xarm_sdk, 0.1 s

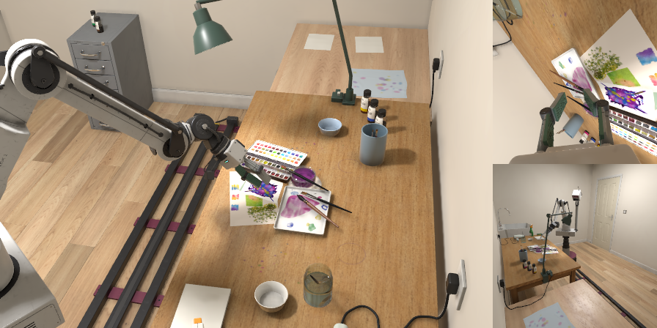R 797 -238 859, 43 -56 -71, -13 74 -66, 36. Base. Camera 5 -1179 1883, 49 62 -61, 76 -65 -5
arm.set_servo_cartesian([797.0, -238.5, 858.9, -137.1, 14.1, -157.0])
arm.set_gripper_position(243)
base.move(0.0, 0.0, 0.0)

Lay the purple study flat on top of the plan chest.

arm.set_servo_cartesian([826.5, -183.5, 833.9, -135.2, 2.5, -146.7])
base.move(0.1, 0.1, 0.0)
